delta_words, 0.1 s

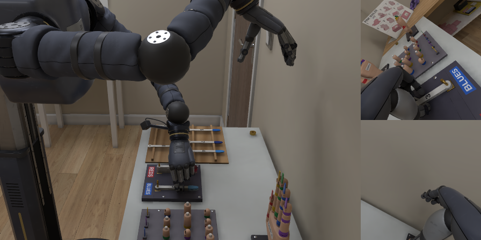R 213 274 889, 0 100 0, 100 0 -6, 96, tips 15 -12 123, 21 106 124, 4 106 125, -13 107 122, -28 104 102. L -6 675 899, 7 99 -9, -3 9 100, 11, tips 15 -27 124, 15 -62 126, 7 -44 72, -10 -40 64, -21 -39 58. Camera 699, 0 45 89, 100 0 0

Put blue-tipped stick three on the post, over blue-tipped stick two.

R right 0 tipaway 0 L up 5 open 2t500502500i500500500m500500500r500500500l500500500
